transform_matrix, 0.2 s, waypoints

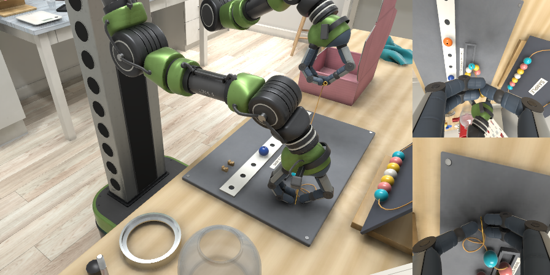R 660 -208 1, 0 0 -100, -96 -28 0, 9, tips 0 -13 129, 12 13 130, -12 12 130. L 605 11 164, 23 -30 -93, 97 10 21, 0, tips 0 7 129, 12 -3 128, -12 -9 131. Base. Camera 805 -717 523, -49 65 -59, 80 60 0
right matrix: 0.283 -0.959 0.003 0.660 -0.959 -0.283 -0.001 -0.208 0.002 -0.003 -1.000 0.001; gripper: 0.009; thumb: 0.000 -0.013 0.129; index: 0.012 0.013 0.130; middle: -0.012 0.012 0.130
left matrix: -0.029 0.973 0.228 0.605 0.950 0.098 -0.296 0.011 -0.310 0.208 -0.928 0.164; gripper: 0.000; thumb: 0.000 0.007 0.129; index: 0.012 -0.003 0.128; middle: -0.012 -0.009 0.131
base: 0.000 0.000 0.000

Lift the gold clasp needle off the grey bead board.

right matrix: 0.283 -0.959 -0.001 0.659 -0.959 -0.283 -0.001 -0.208 0.001 0.001 -1.000 0.001; thumb: 0.000 -0.014 0.130
left thumb: 0.000 0.003 0.127; index: 0.012 -0.002 0.127; middle: -0.012 0.003 0.122
